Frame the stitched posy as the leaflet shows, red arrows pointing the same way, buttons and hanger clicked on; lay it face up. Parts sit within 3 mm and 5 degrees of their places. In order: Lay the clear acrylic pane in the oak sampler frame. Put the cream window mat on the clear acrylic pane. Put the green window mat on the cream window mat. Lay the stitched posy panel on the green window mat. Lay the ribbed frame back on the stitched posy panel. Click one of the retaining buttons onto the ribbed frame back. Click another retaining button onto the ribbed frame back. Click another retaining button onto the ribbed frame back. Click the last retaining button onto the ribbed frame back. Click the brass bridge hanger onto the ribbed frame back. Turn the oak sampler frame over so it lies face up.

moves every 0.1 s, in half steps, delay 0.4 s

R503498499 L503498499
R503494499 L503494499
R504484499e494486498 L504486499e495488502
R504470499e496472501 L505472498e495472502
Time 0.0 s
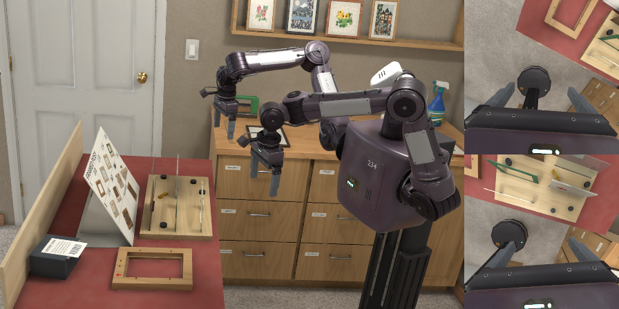C524 R511682694500600500458500591110e587605703 L541677585500600500458500591110e621594557

R504458499e494462500 L505458498e495462502
R505450498e496456494 L504450499e497460503
R503446497e494454492 L503448499e497460503
R503452499e493458495 L503454499e495462502
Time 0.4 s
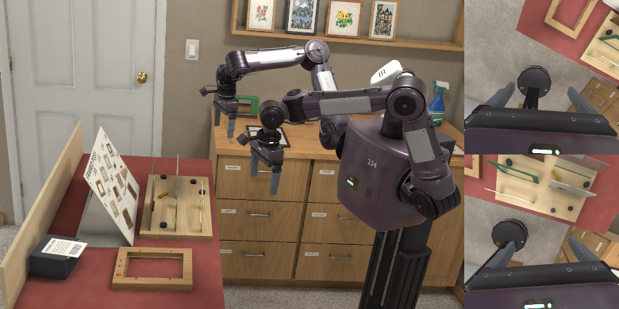C524 R511679694501600500458500591110e587604702 L541675586501600500458500591110e621593557

R503456499e494460498 L503456499e495462502
R503458499e494460498 L503458499e495462502
R504458499e494460498 L503458499e495462502
R504460499e494462500 L504460499e495462502
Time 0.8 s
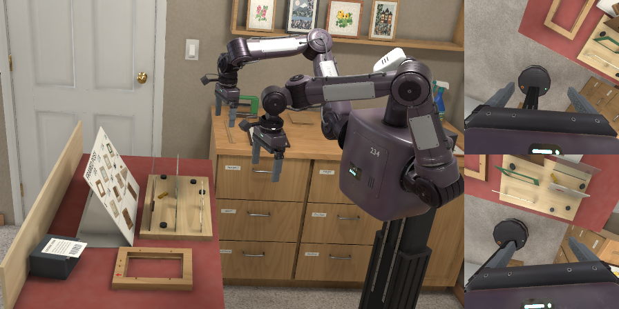C524 R511669694500600500458500591110e587594702 L541665585500600500458500591110e622584557

R504458499e494460500 L504460499e495462502
R504456499e494458498 L505458498e495462502
R503456499e494458498 L505458498e495462502
R503460497e494460500 L503460499e495462502
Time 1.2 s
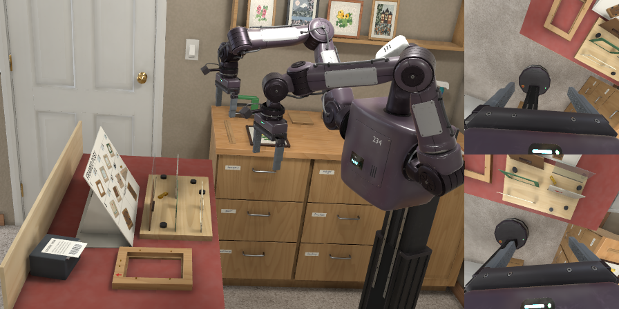C524 R511660694500600500458500591110e587585702 L540655585500600500458500591110e622575557

R505470498e492464504 L503470499e491464501
R504482499e492478504 L504482499e491478501
L504494499
hold
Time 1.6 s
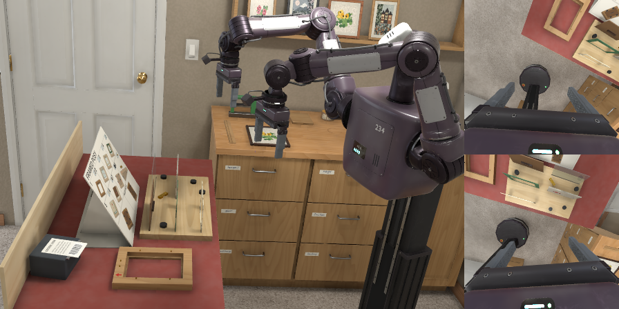C524 R511650694500600500458500591110e587576702 L541646585500600500458500591110e622566557

hold
hold
hold
R504496499500490500460 L512498485500494500500
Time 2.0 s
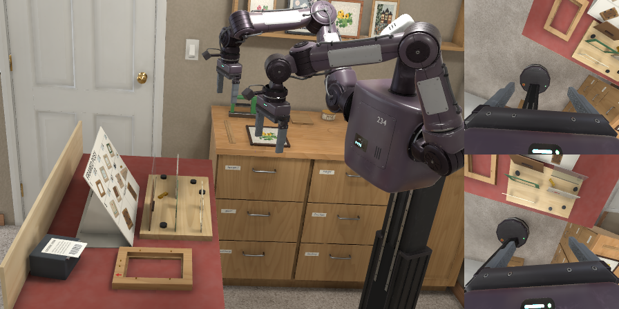C524 R511648694501600500458500591110e587571703 L541644586501600500458500591110e621560557

R504498499500478500460 L520498469500488500500
R503498497500460500460 L531498443500478500500
R503496497499444502460 L543498420500470500500
R505496498499438502460 L552498408502466501500e538488441
R505498498502440501460 L555498405500464500500e533496429
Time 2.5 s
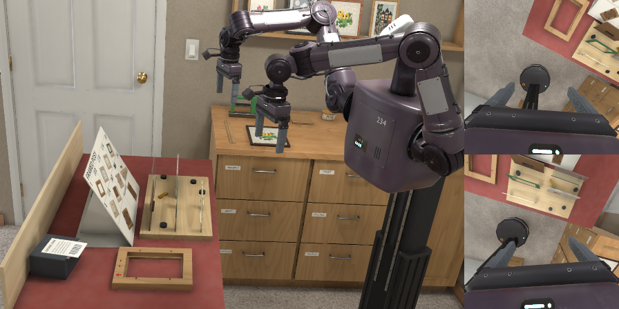C524 R511648694501600500455500589110e587571702 L541644584501600500456500590110e622560556

R505498498502454501500e492502499 L552498406500462500500e527506423
R503498499500470500500 L550500405500462500500e526514420
R501500503500486500500 L550500405498464499500e529520419
L552500408498464499500e528526421
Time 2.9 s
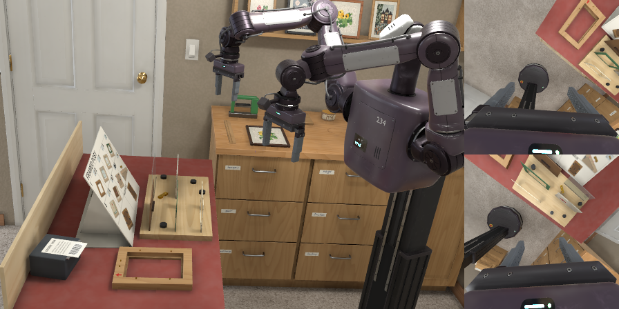C524 R511648694500600499425501566070e588569701 L549644569500600501439500579110e630557546

L551498410498464499500e525532424
R505496498 L547498415499466497500e526530439
L538498435499474497500
L525500458498484499500
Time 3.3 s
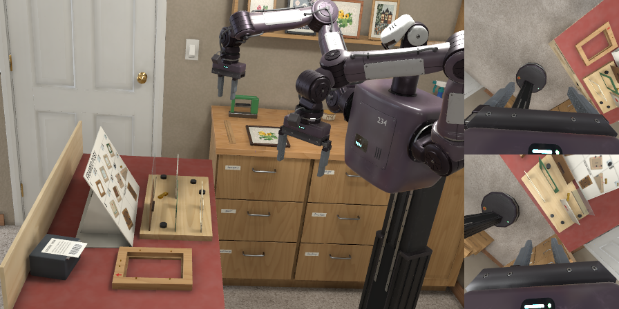C524 R511648694500600500411500545039e587569700 L560644548500600501419499559110e638559527

L510498482
L504498495
hold
hold
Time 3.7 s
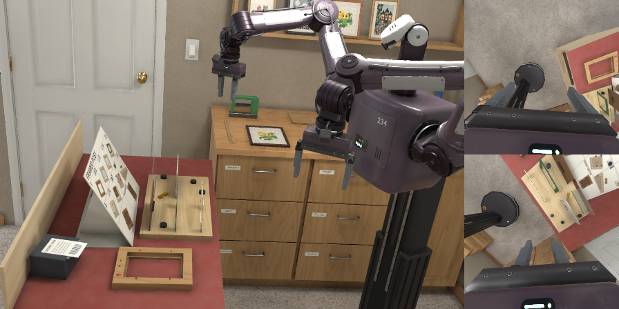C524 R511647694500600500411500545039e587569700 L569644531500600501407500537110e645565514

hold
hold
R505496498 L505498498
R508494496 L507498498
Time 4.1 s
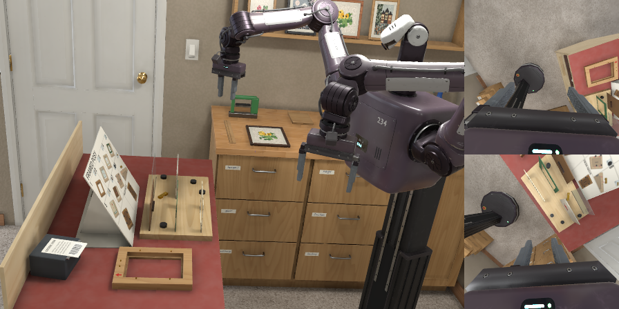C524 R511648694500600500411500545039e587569700 L570644528500600500406500535110e647566513

L507498498
hold
hold
hold
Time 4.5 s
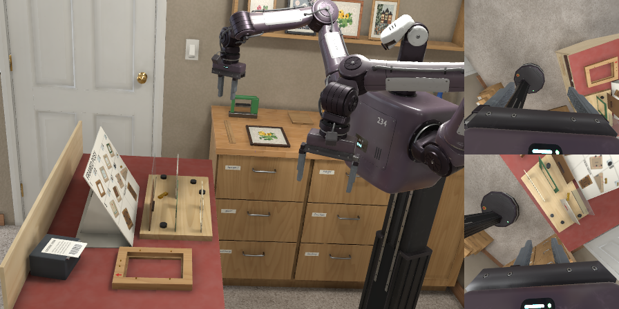C524 R511648694500600500411500545039e587569700 L571643528500600500406500535110e647566513

B501499500
B507497501
B515494502
B524489504
B531486505
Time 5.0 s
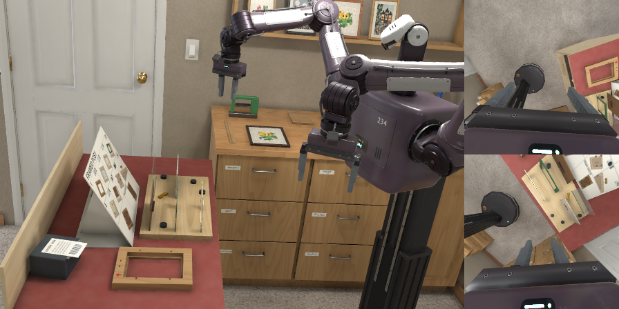C524 R511647694500600500411500545039e588569700 L571643528500600500406500535110e647566513

R494504500 B538483505
B543481506
B547479507
B548479507
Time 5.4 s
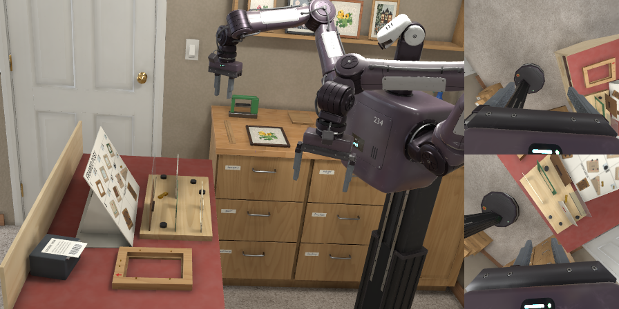C524 R506646693500600500411500545039e580569700 L566643527500600500406500534110e641566513

B547479507
B546480507
B542481506
B538483505
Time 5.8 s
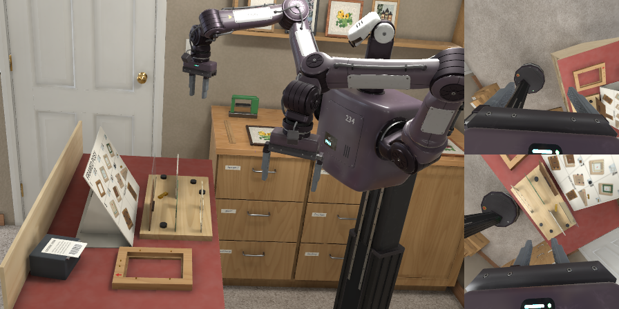C524 R482647690500600500410500543039e559569698 L546644525500600500405500532110e622566512

B531486504
B524490503
B515494502
hold
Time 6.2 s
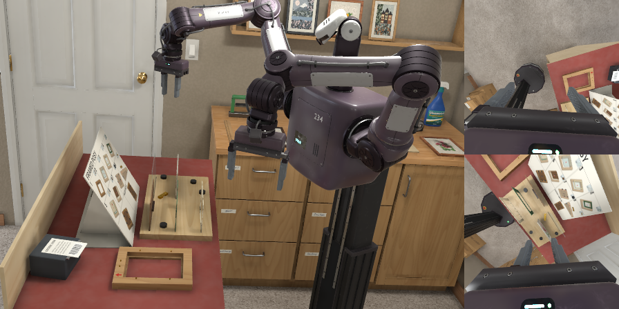C524 R459647686500600500409500541039e536569696 L526643523500600500405500531110e603566511

hold
hold
hold
hold
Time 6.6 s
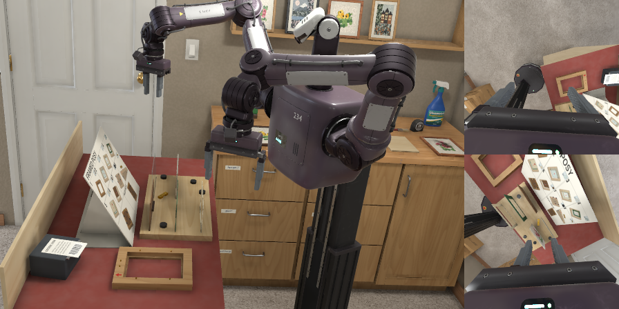C524 R446648684501600500409501540039e523569695 L514643521501600500404501530110e593566510

hold
hold
hold
hold
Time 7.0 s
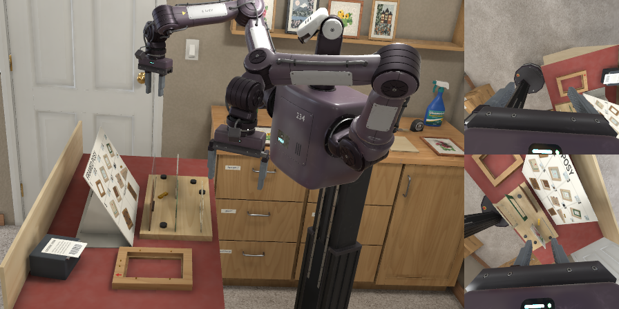C524 R448647684500600500409500540039e523569695 L517643521500600500404500530110e592566510

R508506507497498501500
R505520517496494501500 L504500499
R503544529491490501500
R501564539489488502500
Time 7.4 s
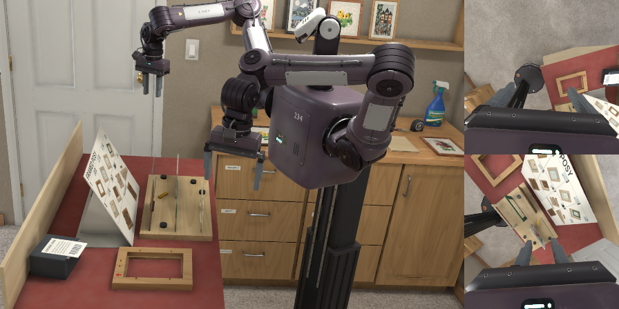C524 R446648683501600500409501540039e522569694 L514644521501600500404501530110e592566510

R501576545486484504500
R505582546486484504500
R508586543486484504500
R507586541485484505500
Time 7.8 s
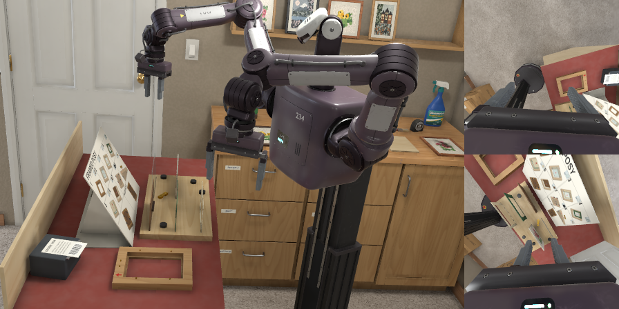C524 R447652687500600497407501537039e523572698 L515643521500600500404500530110e592566510

R507586541483482505500
R505586540484482503500
R505588540486484504500
R505588540486484504500
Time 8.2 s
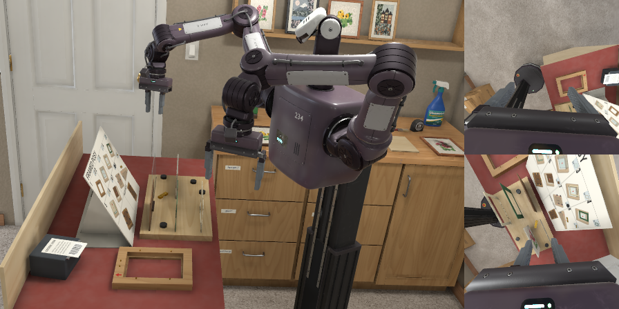C524 R447671697499599485403503525039e523582708 L515643522500600500404500530110e592566510

R506588538486484504500
R507588534486484504500
R506584530486484504500
R506576525488486504500
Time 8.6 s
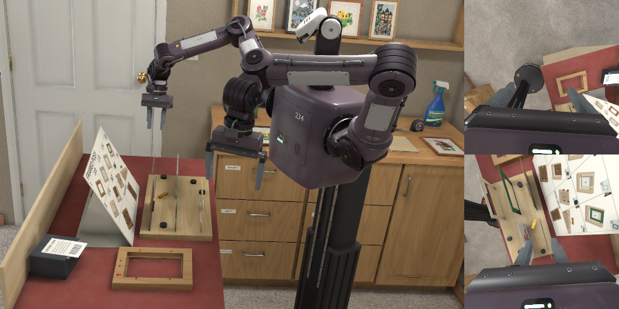C524 R447691706500596473401503511039e519592714 L515644521500600500404500530110e592566510

R505556515492490504500
R506536506495494502500
R504514501
R504502499
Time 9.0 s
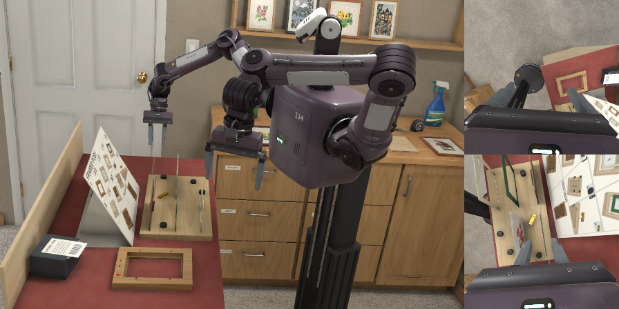C524 R448710714502593462400502498039e512605716 L515643521500600500404500530110e592566510

hold
hold
hold
hold
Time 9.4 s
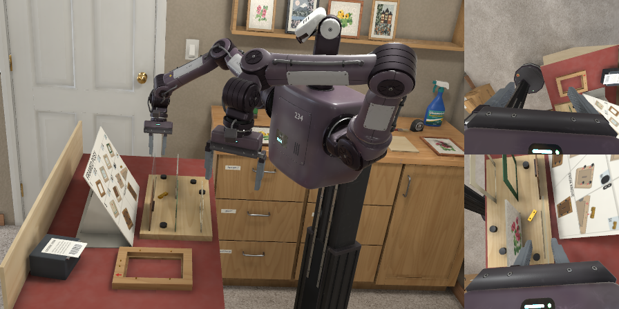C524 R448720716503591458400500493039e508613717 L515644521500600500404500530110e592566510

R503498499
hold
hold
R504496499
hold
